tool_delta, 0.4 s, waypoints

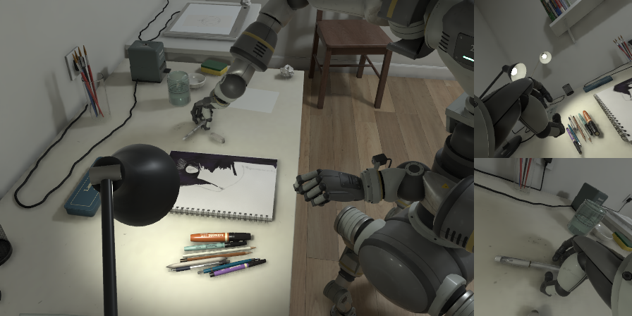R -115 723 1101, -22 96 -15, -61 -1 80, 14, tips 15 19 91, 15 55 92, 6 37 61, -8 35 53, -18 33 49. L 131 559 603, -66 74 15, 76 65 12, 14, tips 14 -21 91, 14 -58 91, 5 -37 62, -9 -34 56, -18 -33 50. Camera 725, 0 61 79, 100 0 0

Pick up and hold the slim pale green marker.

R514500451500500500496t500504500i501500500m500500501r500499502l500500500 L500500500500500500501t500500500i500499500m500500500r500499499l501500499
